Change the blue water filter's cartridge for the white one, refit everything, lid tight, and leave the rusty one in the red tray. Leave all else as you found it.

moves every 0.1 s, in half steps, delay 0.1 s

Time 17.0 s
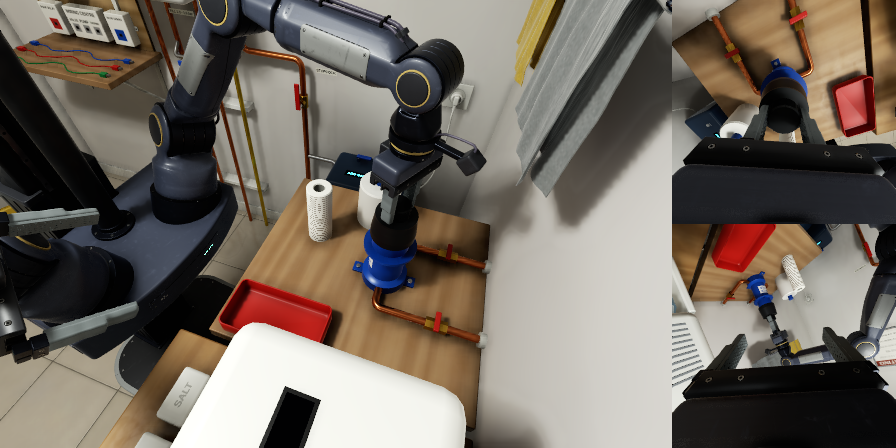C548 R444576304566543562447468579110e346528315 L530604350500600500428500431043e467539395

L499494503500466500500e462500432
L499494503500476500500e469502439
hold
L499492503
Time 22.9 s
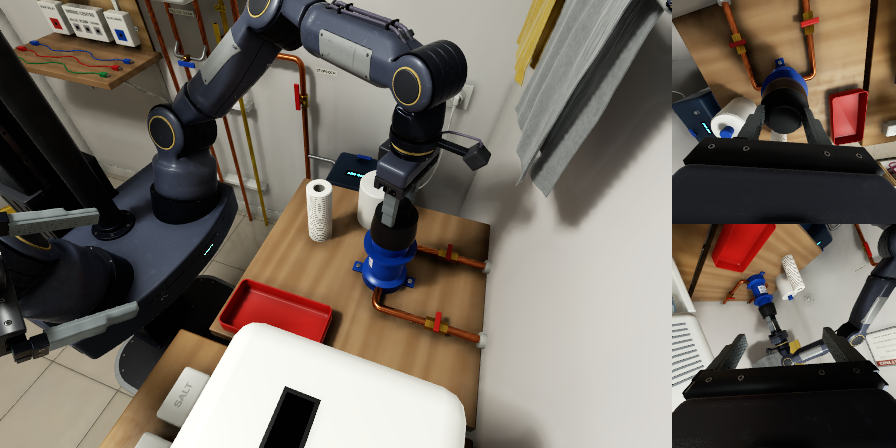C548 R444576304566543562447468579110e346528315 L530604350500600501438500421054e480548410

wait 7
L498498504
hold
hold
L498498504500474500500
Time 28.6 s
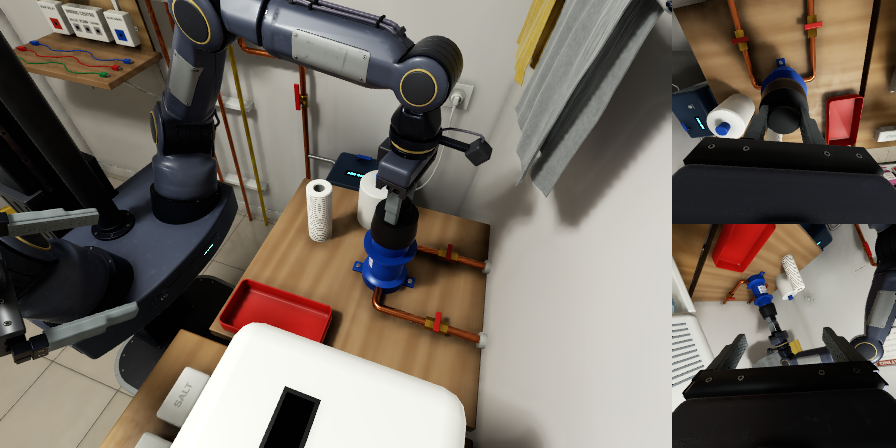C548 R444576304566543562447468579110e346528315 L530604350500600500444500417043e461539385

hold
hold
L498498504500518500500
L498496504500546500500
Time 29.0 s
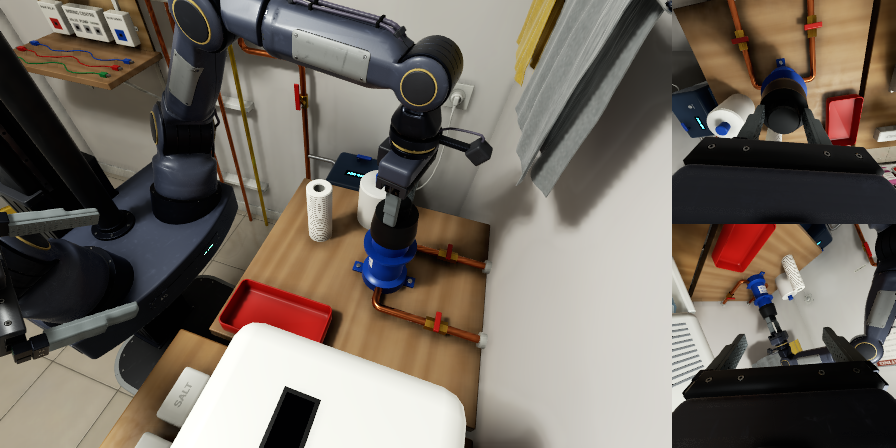C548 R444576304566543562447468579110e346528315 L530604350500600500444500417054e461539385

L498496504500572500500
L499496503500594500500
L499498503500606500500
L498500501500610500500
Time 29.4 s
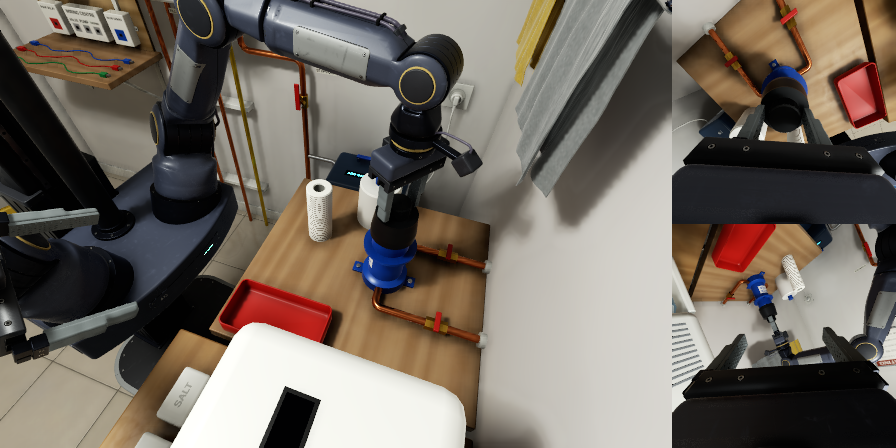C548 R444576304566543562447468579110e346528315 L530603350500600500412500453054e462538388

L498500501500612500500
L498500501500610500500
L499500503500610500500
L498500501500612500500
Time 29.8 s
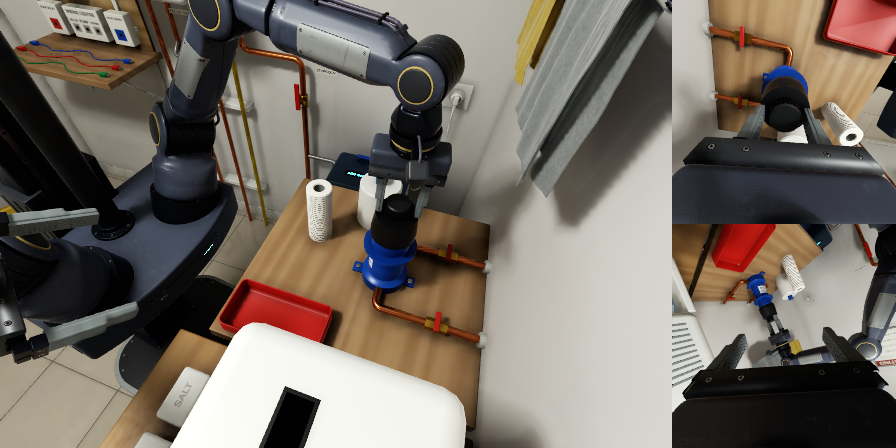C548 R444576304566543562447468579110e346528315 L530603350500600500405500531054e464538392

L498498501500610500500
L497498502501608502500
L498498501500608500500
L499500503500610500500
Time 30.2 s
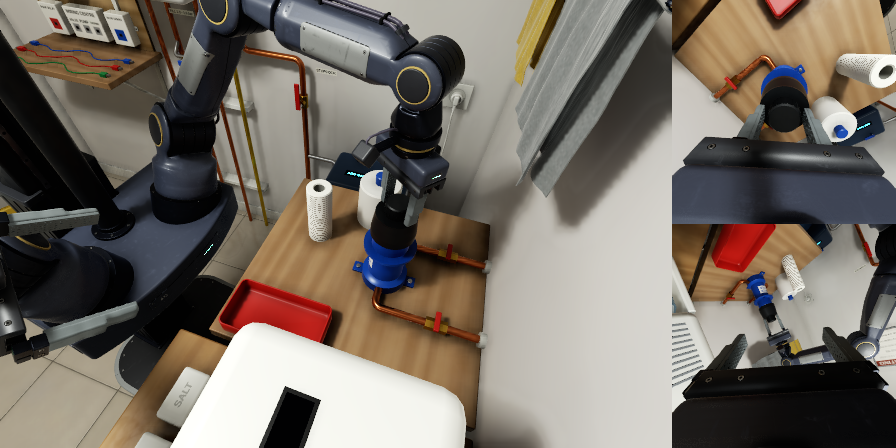C548 R444576304566543562447468579110e346528315 L530603350500600500459500591054e467539396

L499498503500608500500
L498498501500608500500
L498498501500610500500
L497500502500610500500
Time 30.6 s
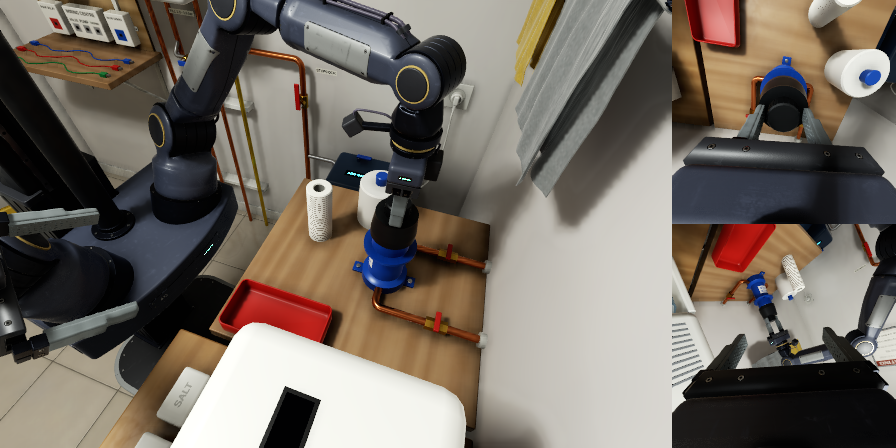C548 R444576304566543562447468579110e346528315 L530603350500600500538500593054e470540400

L498498501500610500500
L498498501500608500500
L498500501500608500500
L499500503500608500500
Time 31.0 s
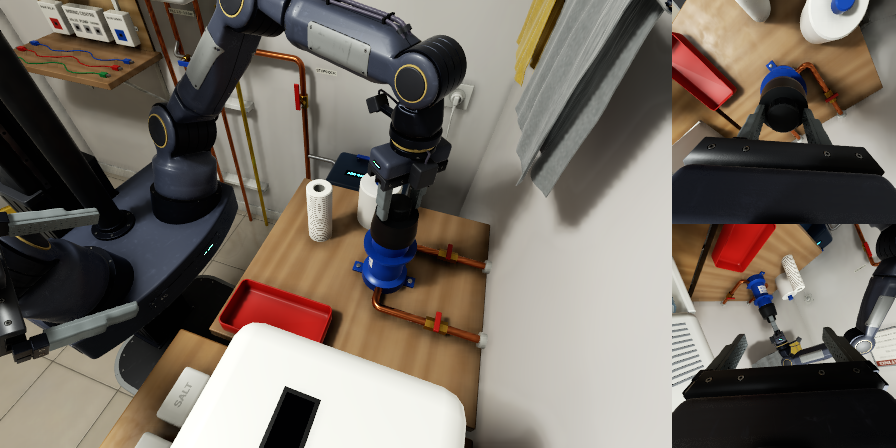C548 R444576304566543562447468579110e346528315 L530603350500600500593500536054e472541403

L498498501500610500500
L498498501500608500500
L498498501500608500500
L498498501500610500500
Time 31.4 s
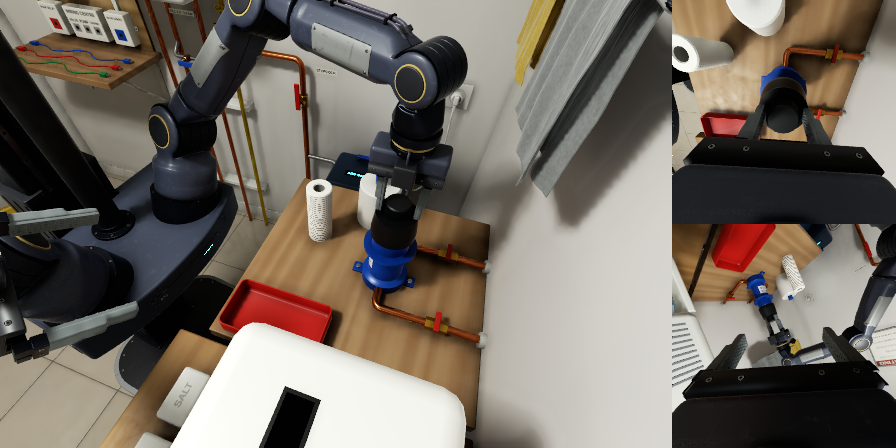C548 R444576304566543562447468579110e346528315 L530604350500600500591500458054e475543405

L498500501500612500500
L497500502500610500500
L497500502500608500500
L498498501500610500500
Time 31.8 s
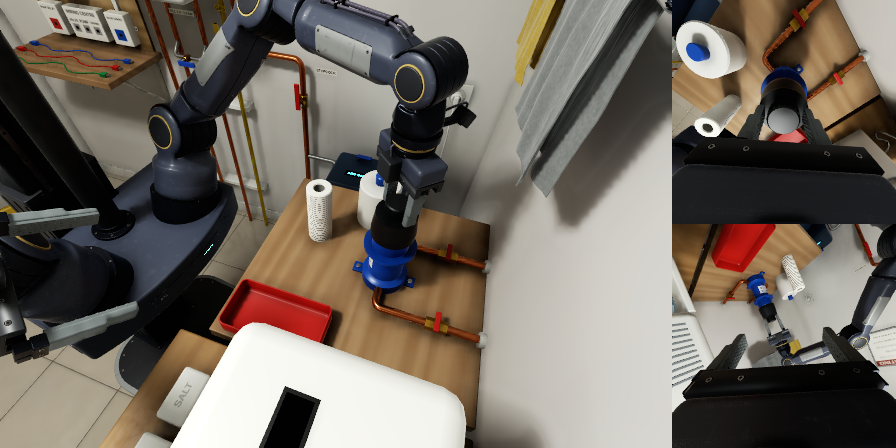C548 R444576304566543562447468579110e346528315 L530604350500600500531500405054e477545408

L498498501500610500500
L498498501500612500500
L499498503500582500500
L499498503500538500500
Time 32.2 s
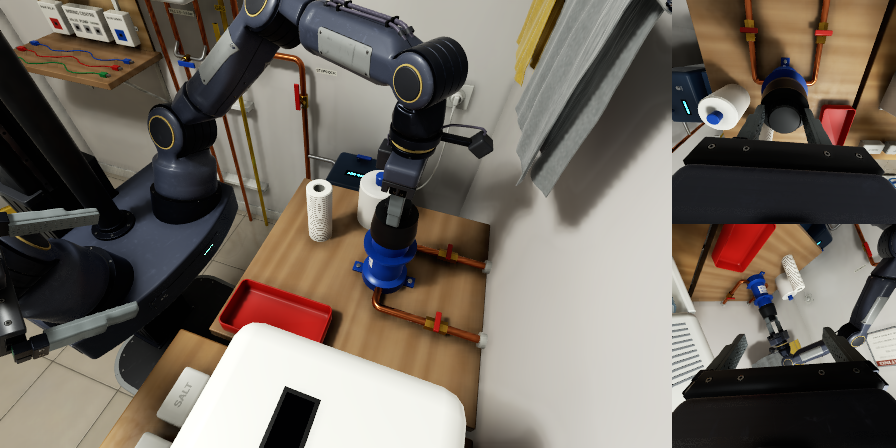C548 R444576304566543562447468579110e346528315 L530604350500600501452500412054e480547410

hold
L497500499499500498476
hold
hold
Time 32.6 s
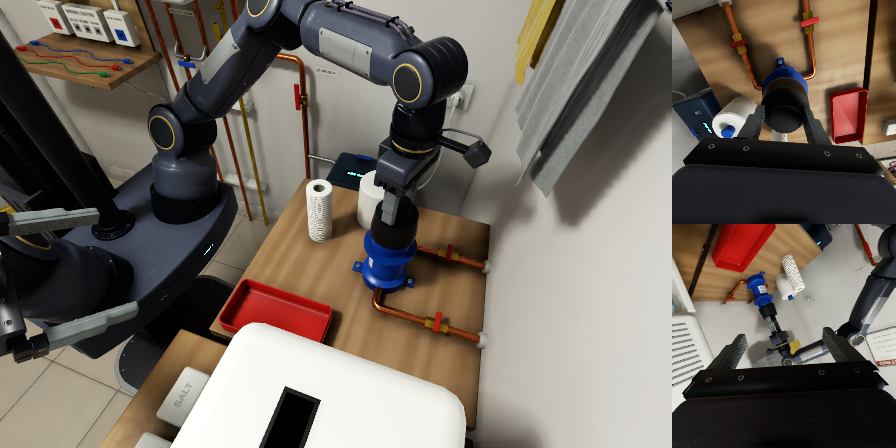C548 R444576304566543562447468579110e346528315 L530604350500600500438501422054e480547410

hold
hold
hold
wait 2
L499498503500472500500
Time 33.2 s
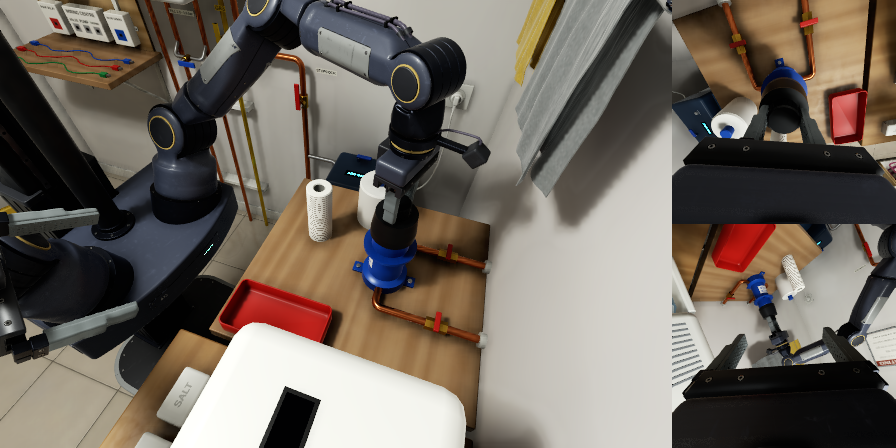C548 R444576304566543562447468579110e346528315 L530604350500600500438500422043e480547410

L499498503500442500500
L499498503500416500500
L499498503500402500500
L499498503500392500500
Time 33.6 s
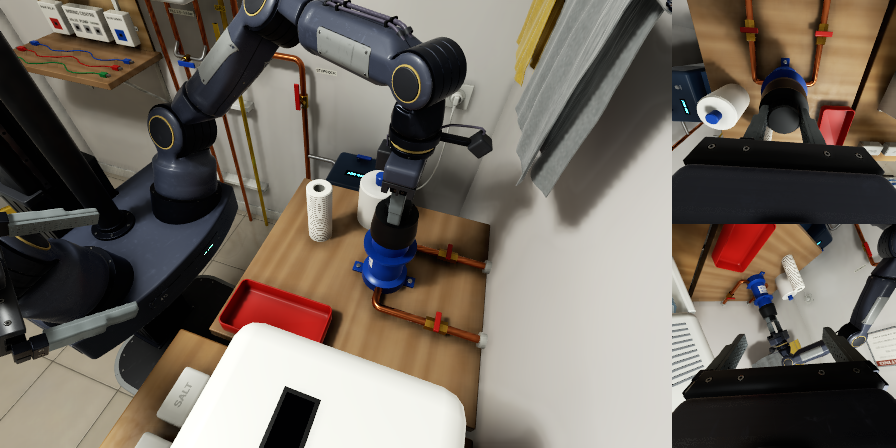C548 R444576304566543562447468579110e346528315 L530604350500600500471500404043e479546409

L499498503500392500500
L499498503500390500500
L499498503499388498500
L499498503499390498500
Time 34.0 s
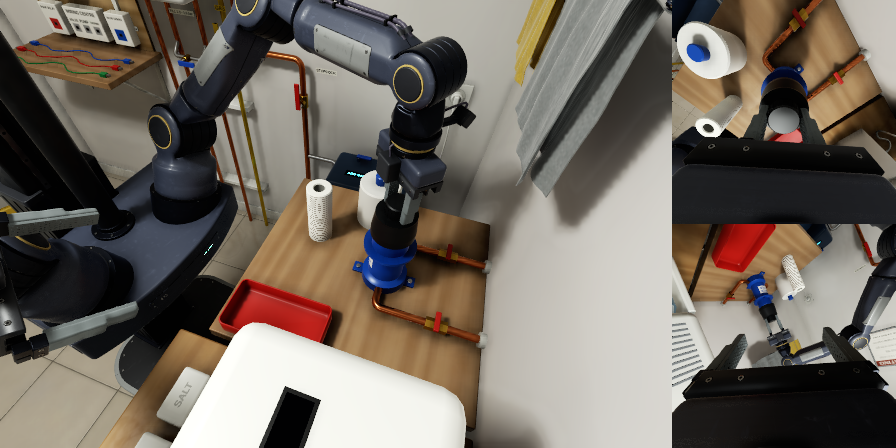C548 R444576304566543562447468579110e346528315 L530604350500600500549501413043e476544407

L501498502499390498500
L501498502499390498500
L501498502499390498500
L501498502499388498500
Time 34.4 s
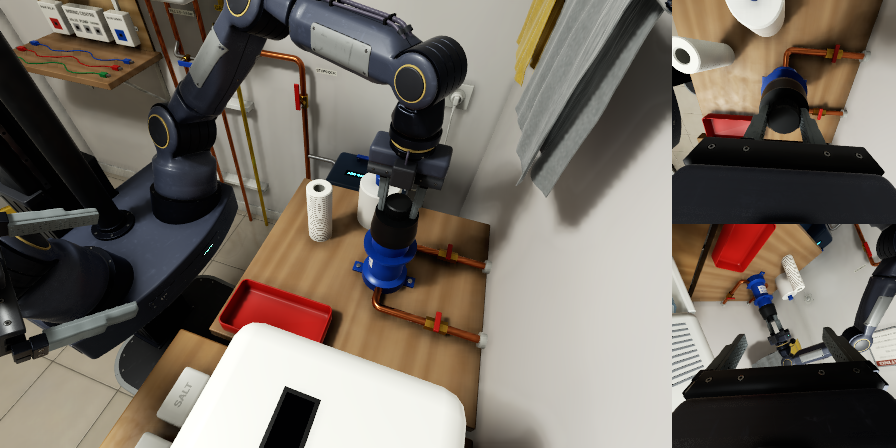C548 R444576304566543562447468579110e346528315 L530603350499600500597501475043e474542404

L501498502499390498500
L501498502501390497500
L501496502501390497500
L501496502501388497500
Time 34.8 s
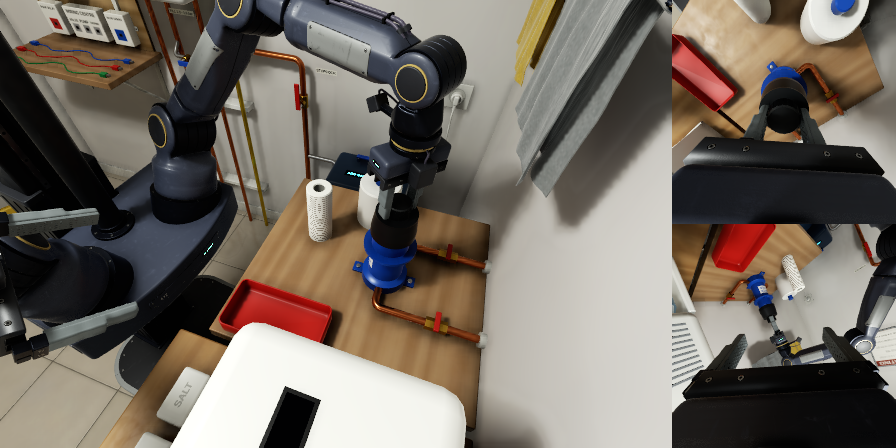C548 R444576304566543562447468579110e346528314 L530603350499600500585501553043e471541402

L501496502502390499500
L501496502502392499500
L502496503502392499500
L502496503502390499500
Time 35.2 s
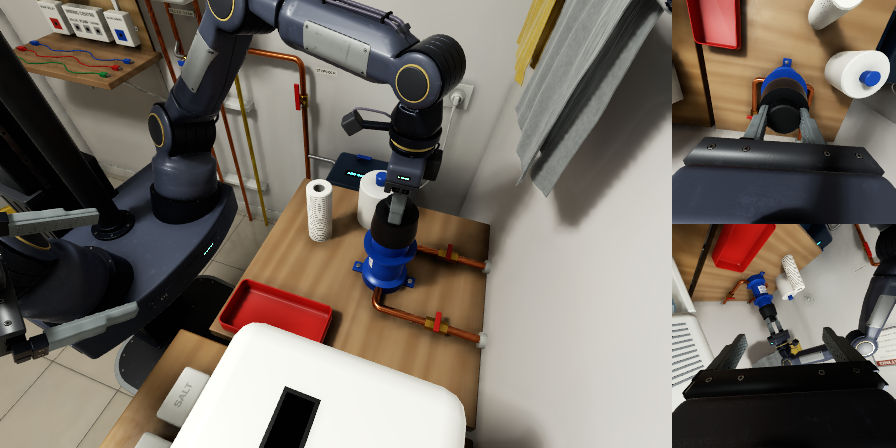C548 R444576304566543562447468579110e346528314 L530603350499600500519501598043e469539398

L502496503502388499500
L502496503502390499500
L502496503502388499500
L502496503502388499500
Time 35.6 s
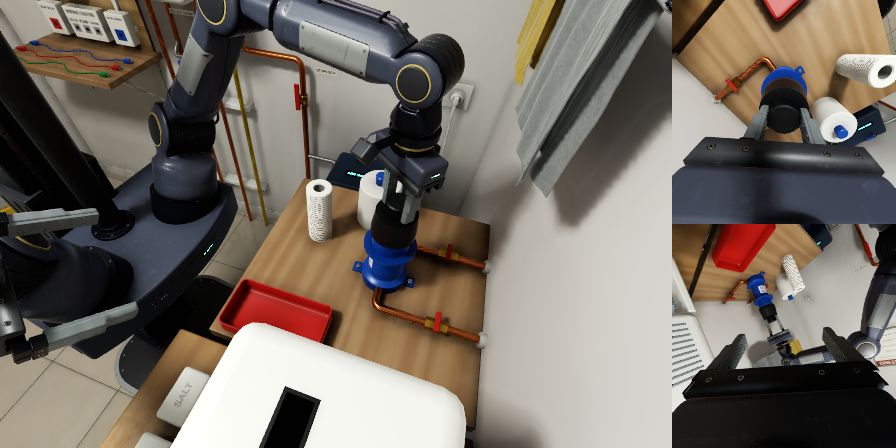C548 R444576304566543562447468579110e346528314 L530603350500600499442500582043e466538395

L502496503502390499500
L502496503503392501500
L500494504501392502500
L500494504500390500500
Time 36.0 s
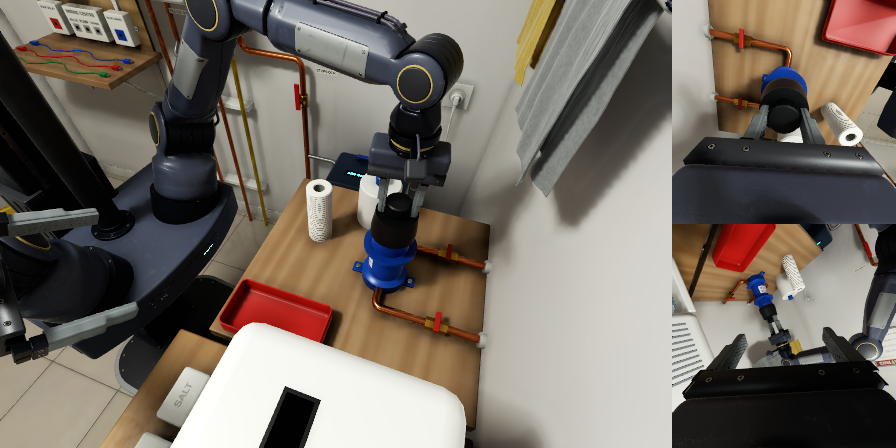C548 R444576304566543562447468579110e346528314 L530603350500600500401500513043e463538391

L500494504500390500500e495502484
L500492504500388500500
L500492504500398500500
L500492504500438500500
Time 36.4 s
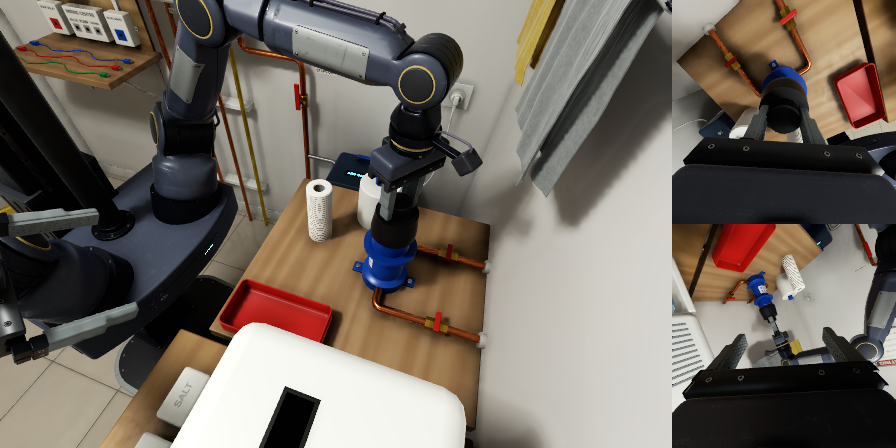C548 R444576304566543562447468579110e346528315 L530603350500600500423500436043e461538387

L499496503500476500500
hold
hold
hold
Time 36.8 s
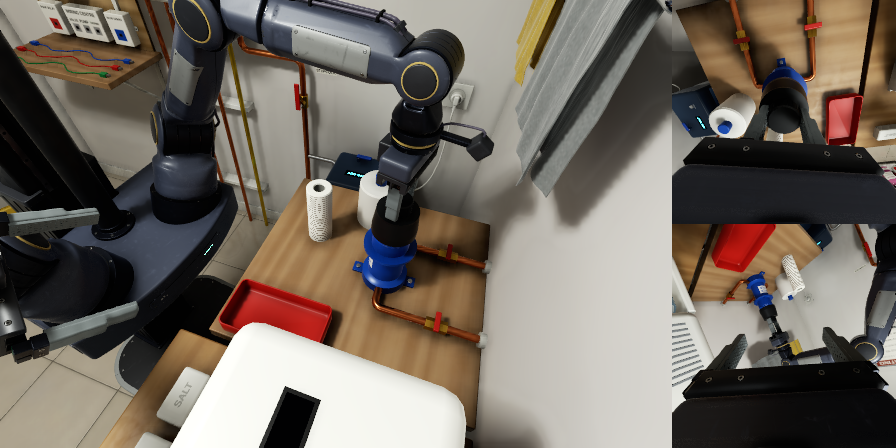C548 R444576304566543562447468579110e346528315 L530602350500600500444500417043e460538386

hold
L498474501
L498448504
L499426510
R500500504497498499496 L502420522499498498500
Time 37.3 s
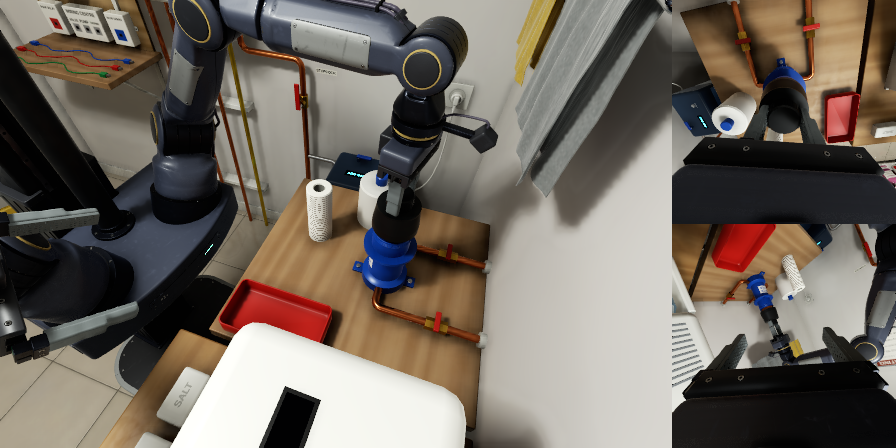C548 R444576304566543562447468579110e346528315 L530597350500600500444500417043e460538386

R517504515485486495500 L512442556500492493500
R536510527470472490488 L518470590499486487500
R558516539453456485500 L523486608498482485500
R570520548442446482482 L521494609499482484500
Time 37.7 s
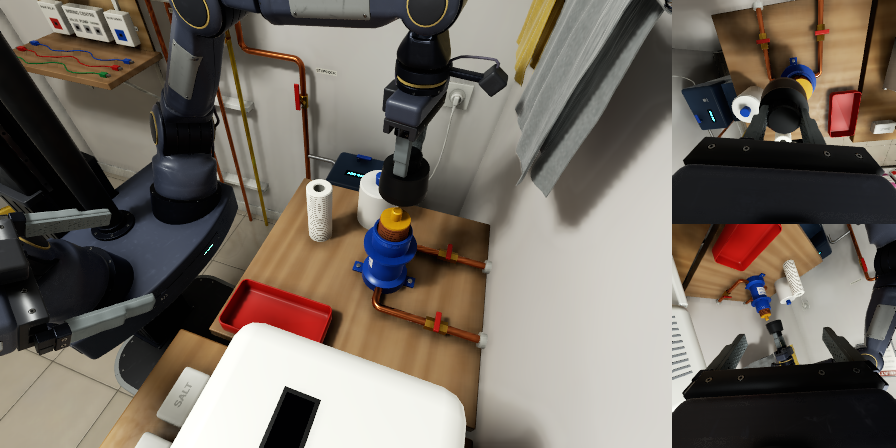C548 R448577307561547564438479575107e349528311 L533585361506600500449502414043e458535393

R578522550437440478500 L524498610499484484500
R578520550437438475492 L524496610499484484500
R581520551439436474500 L523496613499482484500
R582520548443436472493 L521496609498484485500
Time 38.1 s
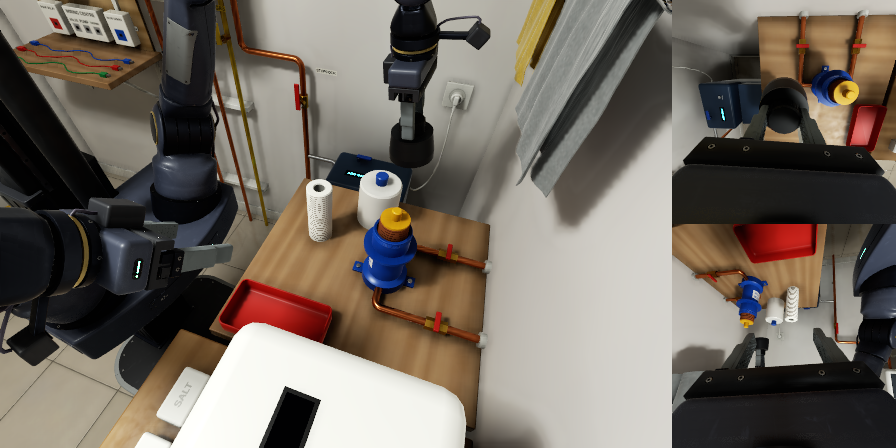C548 R465582317542568560411519541081e364527298 L539584385517598500461507408043e452529405

R582520548444432471500 L523494613499484484500
R581518546446434470492 L522494611499482484500
R581518543446432470500 L521496609499482484500
R582518545448430469492 L520496603498484485500
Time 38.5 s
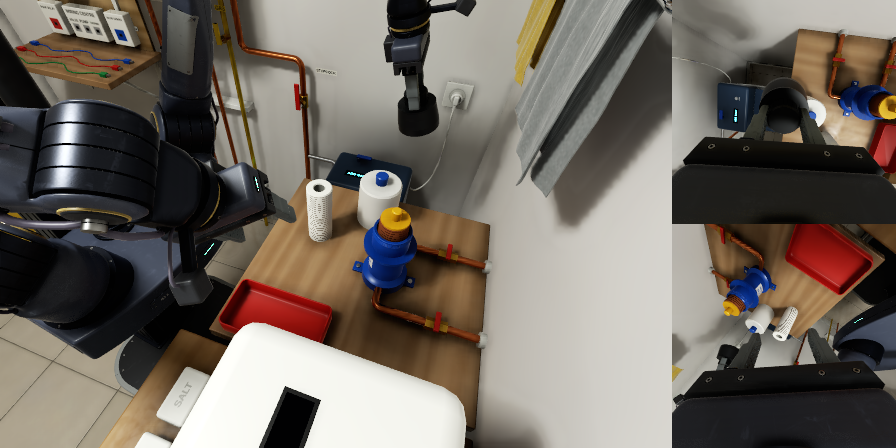C548 R483587327531583545411543482066e387529291 L544584409529596502474509404043e449527415

R584518544449430471500 L515496580500488488500
R587516545449432471493 L509494556500492493500
R586516543448430469500 L504496528500496496500
R582514541450430470492
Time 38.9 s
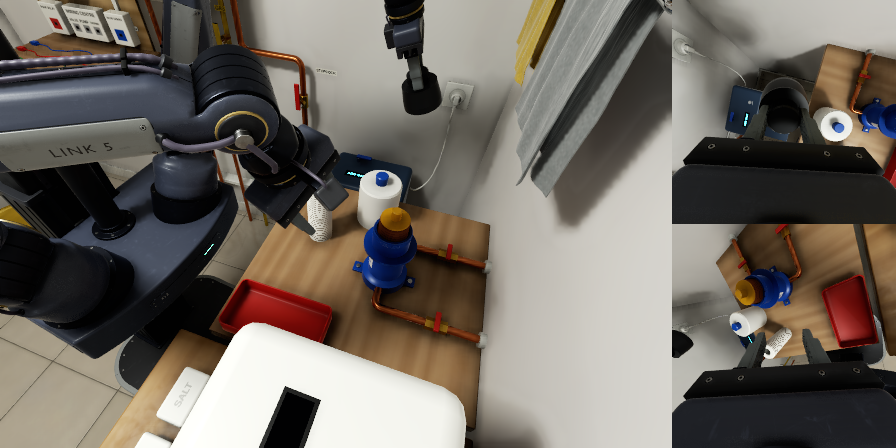C548 R502591337531591527446540426051e409534296 L548583427536593504483510402043e448527421

R581512539450430470500
R578512538451432471497 L496496498
R562508532463448478500
R542504521476466484500
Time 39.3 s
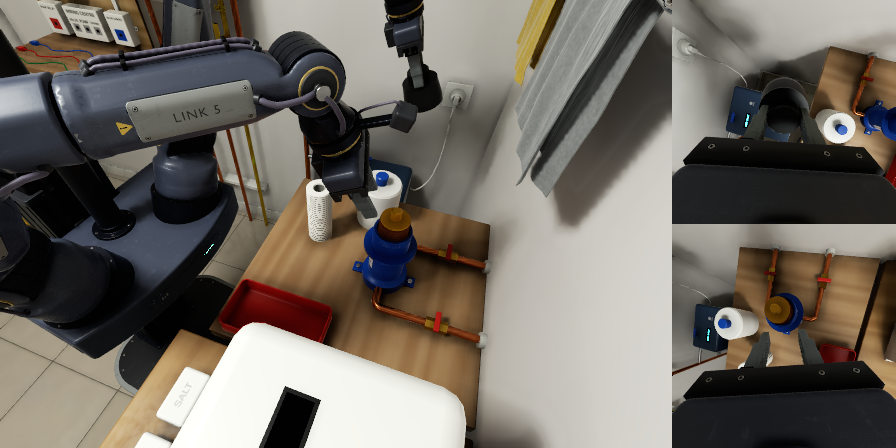C548 R520594346540591511500512401040e425540306 L548584428537593504484510402043e448527422

R521500508486482490500
R504498500495494496500
hold
hold
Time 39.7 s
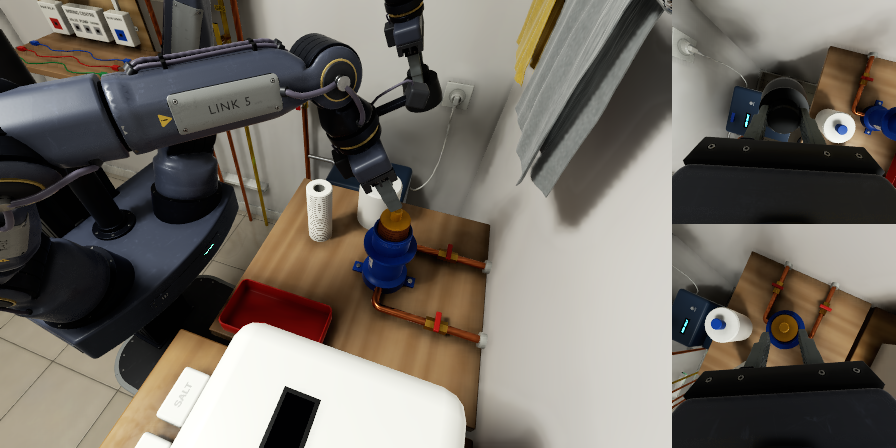C548 R526595349545589507517500401040e430542309 L548583428537593504484510402043e448527422

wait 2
R496498498 L496496498
R493498497 L495496496
R493498497
L496498498
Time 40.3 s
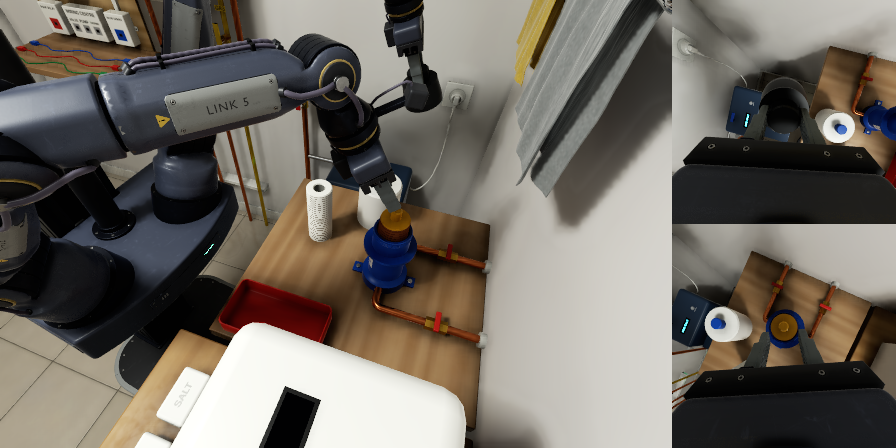C548 R526595349545589508517500401040e429542309 L548583427537593504484510402043e448527422

hold
hold
R506514501500500500496
R514532503500500500492
R518542503
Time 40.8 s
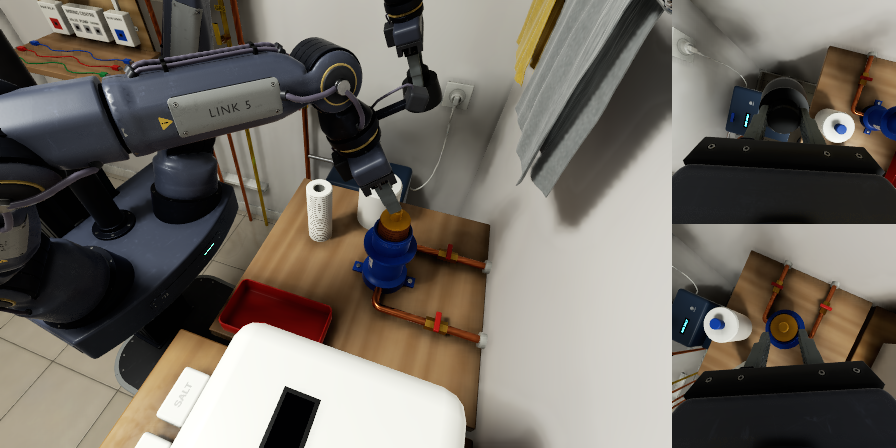C548 R527597349545589508517500401040e430543309 L548583427537593504484510402043e448527421

R517540501500500500489
R514534503
R508522502
R503510501
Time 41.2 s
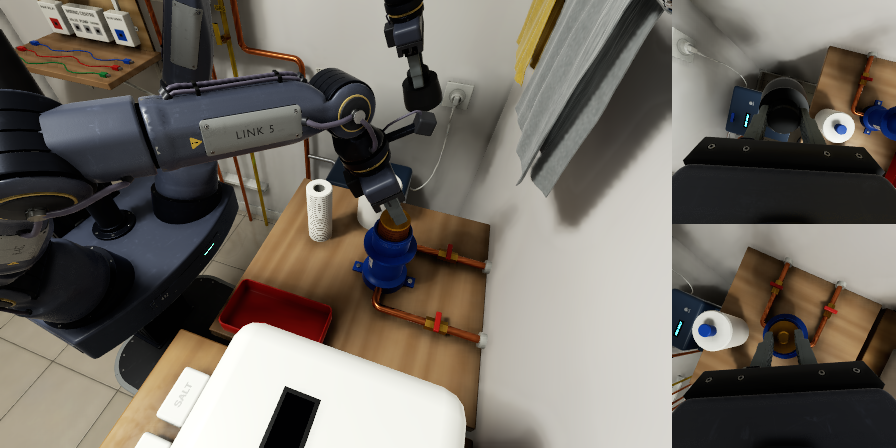C548 R531605350545589507517500401029e434546310 L548583427537593504484510402043e448527422

hold
R499498498
R497498499501500497477
hold
R496498498500500500500
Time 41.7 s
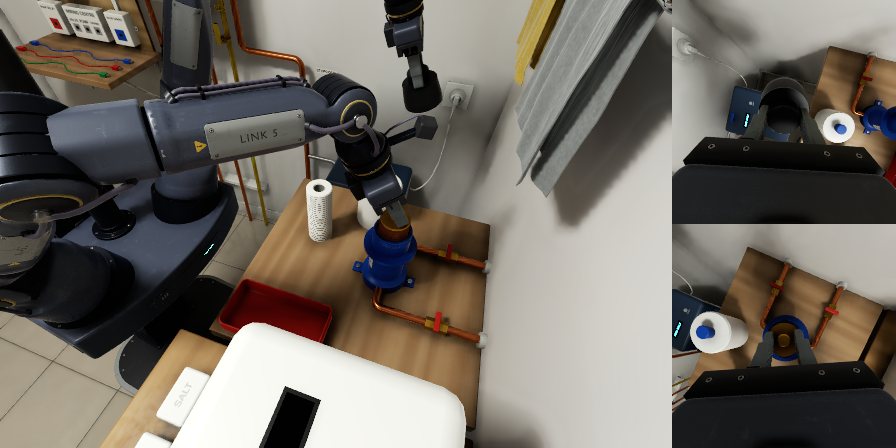C548 R531606350545589508517500401029e435547311 L548583427537593504484510402043e448527422

hold
hold
hold
hold
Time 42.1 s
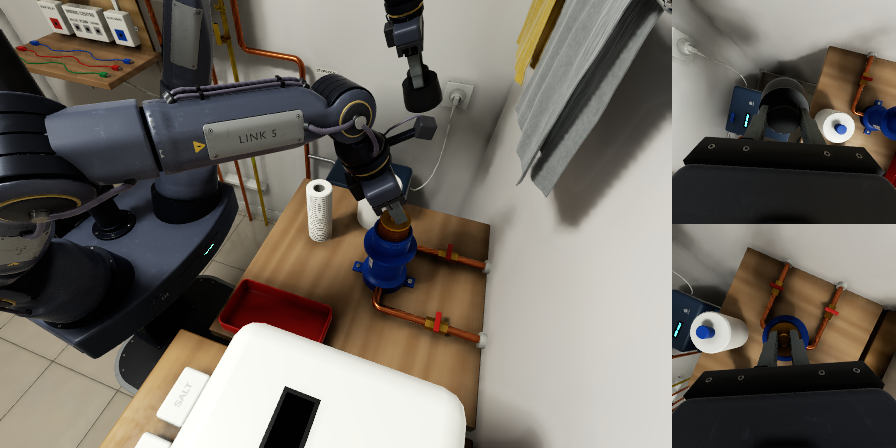C548 R531606350545589508517500401016e435547310 L548583427537593504484510402043e448527422

hold
R497478499
R492460503500498500500
R472464520500494500500
R449480539500490500500
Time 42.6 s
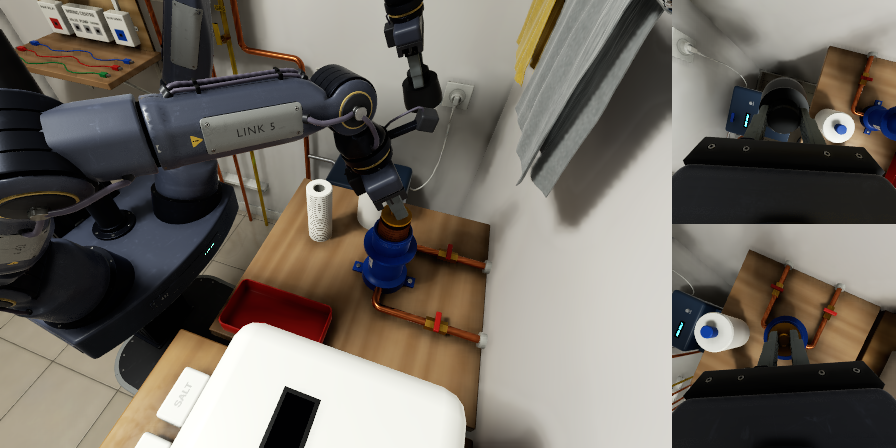C548 R531602350545589508517500402016e434546311 L548583427537593504484510402043e448527422

R431494555500486500500e470474493
R420504564500484500500
R415510567500482500500
R415512567500482500500
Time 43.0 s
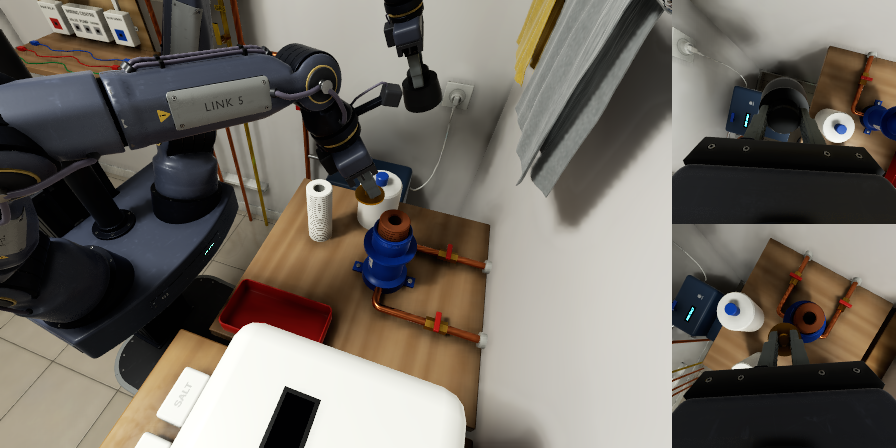C548 R518600361544589512526500404016e427540310 L548583427537593504484510402043e448527422

R418510565501482502500
R424512559501484502500
R444518542500488500500
R467522523500494500500
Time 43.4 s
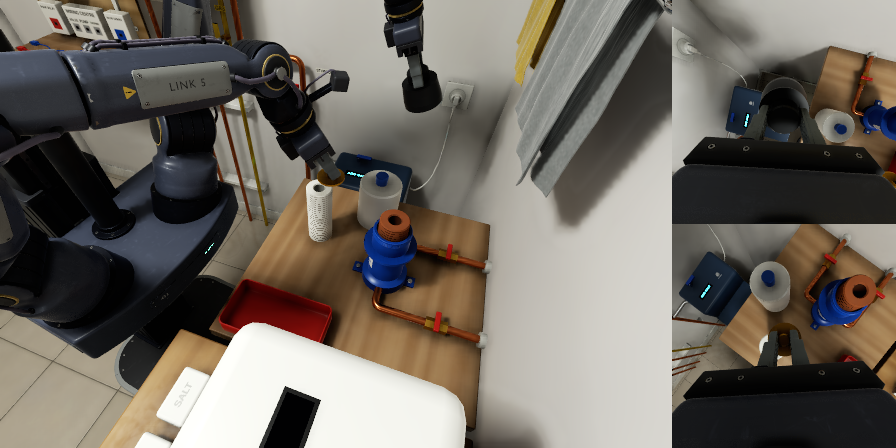C548 R501603376542589518539500408016e421535312 L548583427537593504484510402043e448527421

R486516508
hold
hold
hold
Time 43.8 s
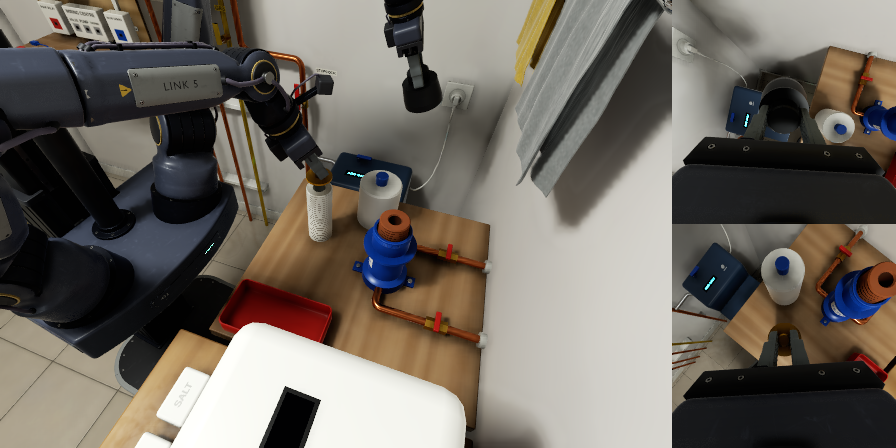C548 R497607379542589519541500409016e420535313 L548583427537593504484510402043e448527421

R497510499
R497520499502498499500
R497524499
R496522498500500500500
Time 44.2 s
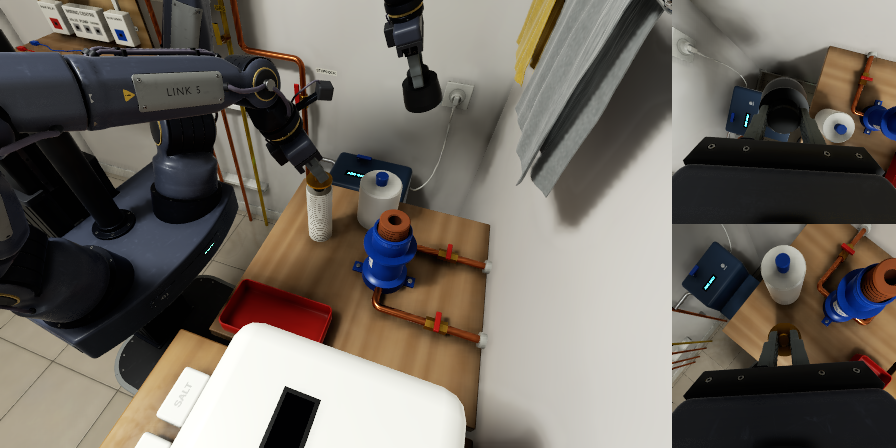C548 R497610379542589520542500409016e421535313 L548583427537593504484510402043e448527421

R497520499
R498514501
R497508499
hold
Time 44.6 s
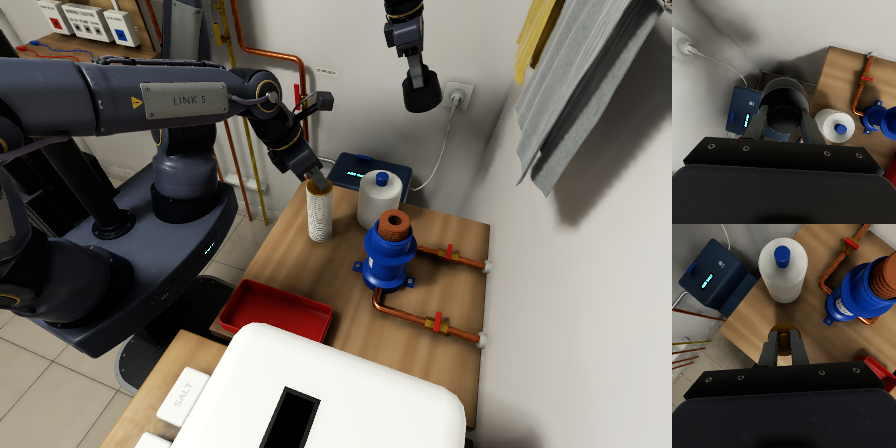C548 R497614379542589519542500409016e422536313 L548583427537593504484510402043e448527421

hold
hold
R499500498500500500517
hold
hold
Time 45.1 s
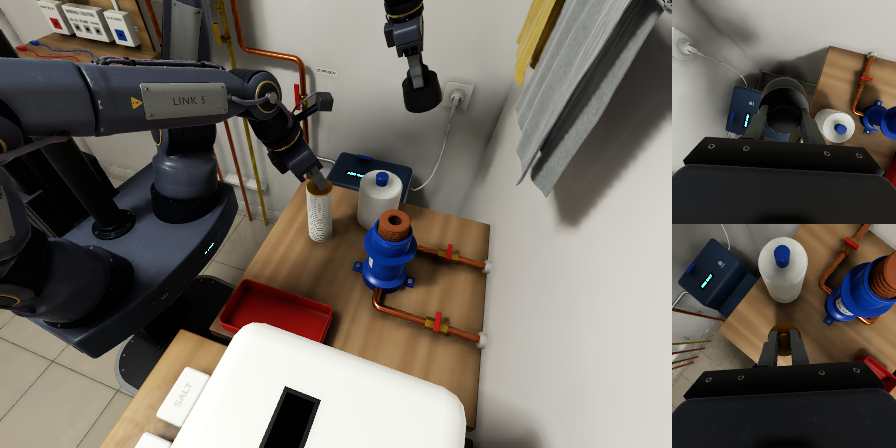C548 R497614379542589519542500409017e422536313 L548583427537593504484510402043e448527421

R497498499
hold
hold
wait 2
R494480494
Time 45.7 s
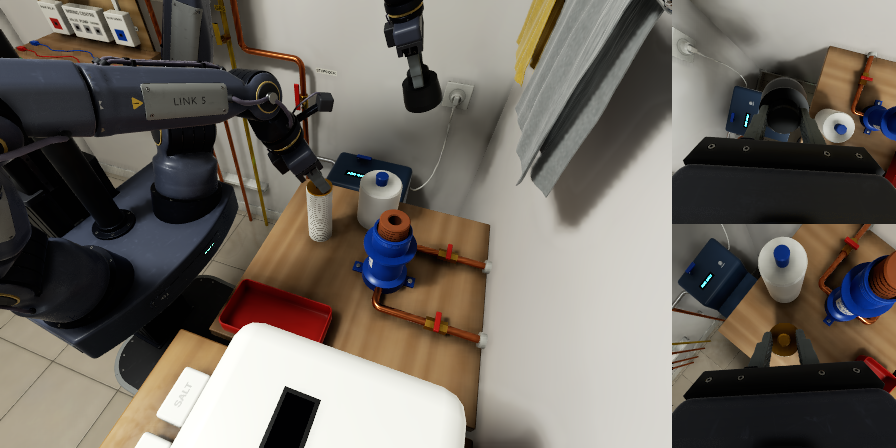C548 R497614379542589519542500409033e422536313 L548583427537593504484510402043e448527421

R496460486500502500511
R517456466500508500500
R544464446500514500522
R563476435498516501500e522518482
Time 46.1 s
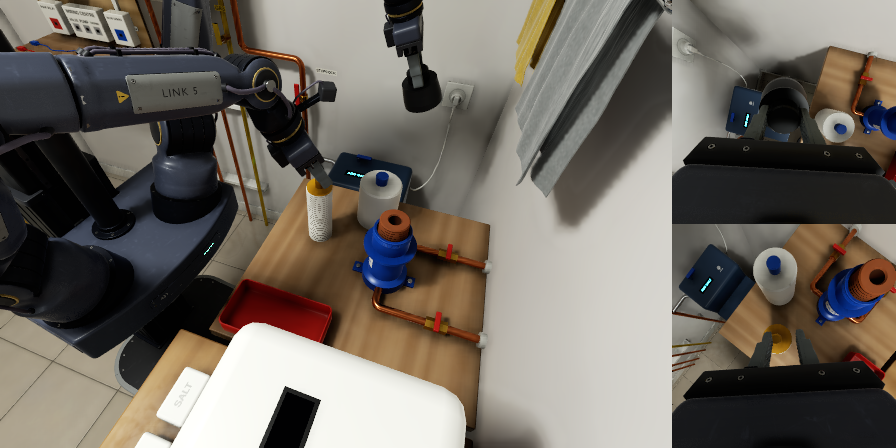C548 R500607374542589518538500408033e420535311 L548583427537593504484510402043e448527421

R570484430499518503531
R573488428501518502500
R574490430500518500510
R571498437498518501500
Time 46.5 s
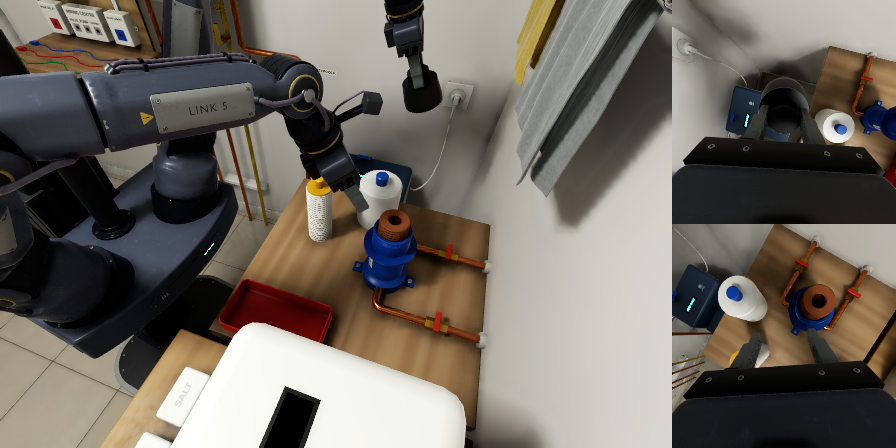C548 R515604359543590512526501403073e425539308 L548583427537593504484510402043e448527421

R568510443498516501496
R554530466
R536544489499504498492
R518540503
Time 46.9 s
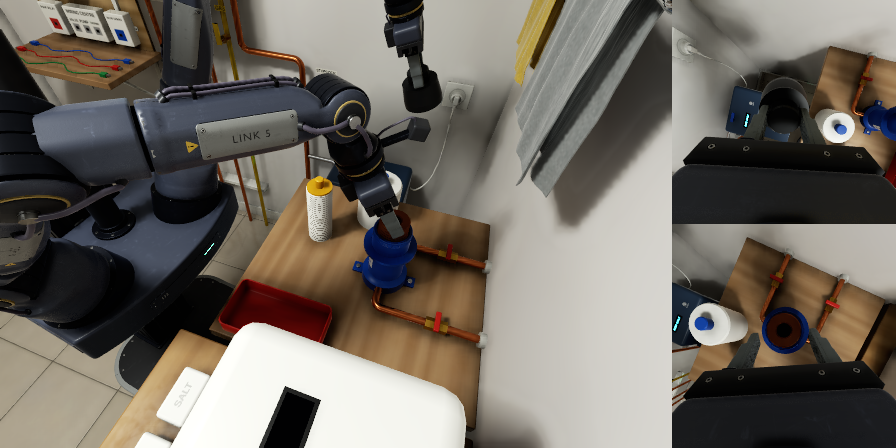C548 R529608350542590508517500402067e434546309 L548583427537593504484510402043e448527422

R509528504
R506514501
R500502500502500499500
R497498499
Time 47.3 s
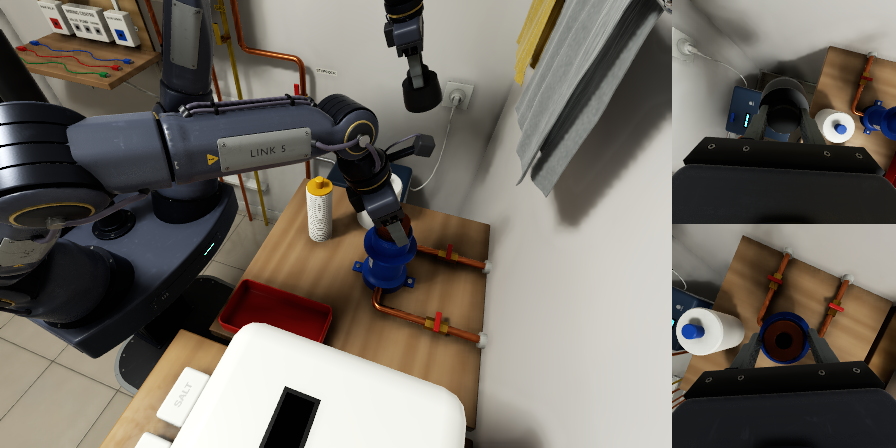C548 R532613350543590507517500401067e437549311 L548583427537593504484510402043e448527422

R496498498500500500473
hold
hold
hold
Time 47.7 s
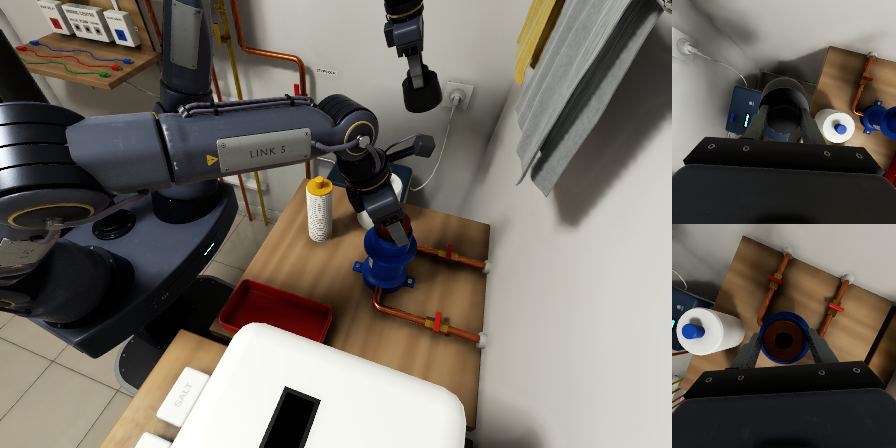C548 R531613350543590507517500401058e437549310 L548583427537593504484510402043e448527422

hold
hold
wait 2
R497476499
R497452499
